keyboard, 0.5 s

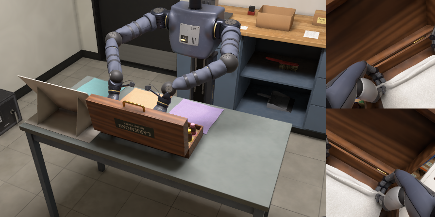R -251 1033 1438, 16 99 -7, -43 0 -90, 3, tips 15 41 123, 23 59 125, 6 58 124, -10 43 56, -22 42 51. L -75 1034 1356, -16 98 8, 43 0 90, 4, tips 15 -39 123, 23 -58 124, 6 -58 125, -11 -43 56, -22 -42 51. Base. Camera 1885, -1 56 83, 100 1 0

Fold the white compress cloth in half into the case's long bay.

R> a3 f6 s6 x3 L> a3 f6 s6 x4
